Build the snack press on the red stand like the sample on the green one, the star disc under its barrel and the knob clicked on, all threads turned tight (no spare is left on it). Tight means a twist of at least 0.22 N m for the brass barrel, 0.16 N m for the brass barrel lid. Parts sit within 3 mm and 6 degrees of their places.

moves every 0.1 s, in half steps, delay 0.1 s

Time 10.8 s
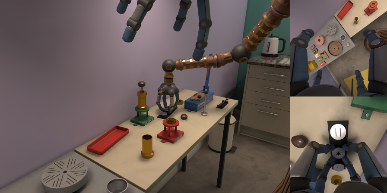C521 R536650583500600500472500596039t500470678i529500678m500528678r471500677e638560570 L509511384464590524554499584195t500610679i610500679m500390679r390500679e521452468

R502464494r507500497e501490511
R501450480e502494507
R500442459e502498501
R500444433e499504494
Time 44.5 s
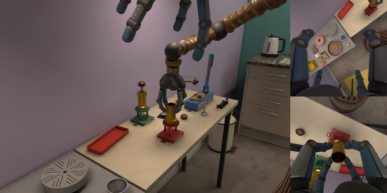C521 R533615509499600500417500444057t500462679i538500678m500538679r462500679e606528582 L509511384464590524554499584195t500610679i610500679m500390679r390500679e521452468

R503498500500400500500
R501498498500400500500
R502498501500400500500e469448503
R502496501500400500500
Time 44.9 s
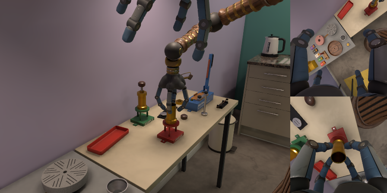C521 R533615509499600500481500402057t500462679i538500679m500538679r461500679e599517585 L509511384464590524554499584195t500610679i610500679m500390679r390500679e521452468

R503496500500400500500
R504498498500400500500
R501498498500400500500e472456493
R503498500500424500500
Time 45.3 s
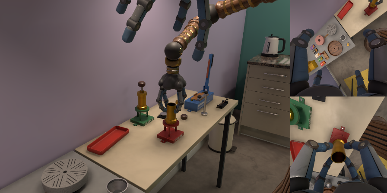C521 R533615509499600500555500416057t500462679i538500679m500538679r461500679e594506585 L509511384464590524554499584195t500610679i610500679m500390679r390500679e521452468

R502498501500464500500
R503500500
hold
hold
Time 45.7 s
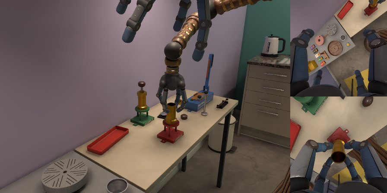C521 R533615509500600500580500441057t500462679i538500679m500538679r461500679e591501584 L509511383464590524554499584195t500610679i610500679m500390679r390500679e521452468

Rt500505500i496500500m500495500r504500500
R503498500500502500500
Rt500505500i496500500m500495500r504500500
R503498500502502501500t500505500i496500500m500495500r504500500
Ri496500500m500496500r504500500
